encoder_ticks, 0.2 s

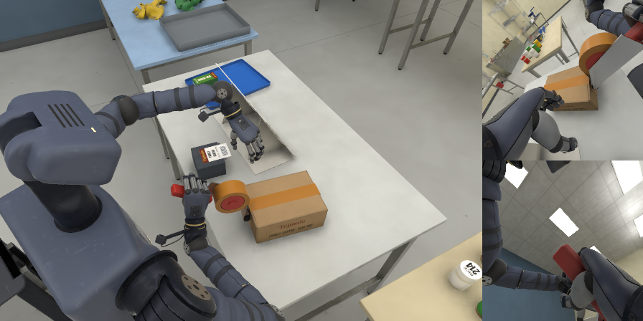R joints 28 16 -89 100 -123 -67 155, 353 135 272, 53 81 26, 7 -35 93, 0, tips -4 19 121, 20 36 76, 5 31 74, -7 22 71, -18 24 77. L joints 72 35 -71 77 103 -72 -55, 578 115 192, 0 0 -100, 0 100 0, 72, tips 15 -3 124, 21 -90 126, 4 -90 125, -13 -91 122, -27 -91 109. Torso joints 709. Base. Camera 28 -435 1024, 46 48 -75, 70 -72 -3
2369,2234,1038,3184,649,1288,3810,0,-4,19,121,20,36,76,5,31,74,-7,22,71,-18,24,77,2865,2445,1242,2923,3223,1231,1421,72,15,-3,124,21,-90,126,4,-90,125,-13,-91,122,-27,-91,109,709,0,0,2048

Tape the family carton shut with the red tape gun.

2375,2247,1056,3194,685,1292,3839,0,-8,24,120,20,35,72,5,31,72,-8,22,68,-15,24,77,2865,2444,1242,2922,3222,1231,1421,71,15,-3,124,21,-90,126,4,-90,125,-13,-90,122,-27,-93,108,709,0,0,2048
